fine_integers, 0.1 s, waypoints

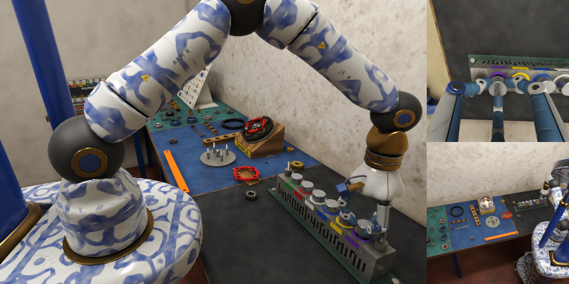R 579 46 112, 0 -1 -100, 14 99 -1, 25, tips 0 -20 144, 17 11 145, -18 11 145. Base. Camera 262 -371 509, 0 91 -41, 100 -2 -4
57915,4566,11190,-2213,-31326,160,2545,0,-2028,14449,1733,1070,14487,-1850,1101,14488,0,0,0

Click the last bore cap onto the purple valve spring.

57883,4528,8682,-2220,-31398,223,2238,0,1031,12460,-2166,-1218,10893,2048,-1198,10992,-20,-100,1
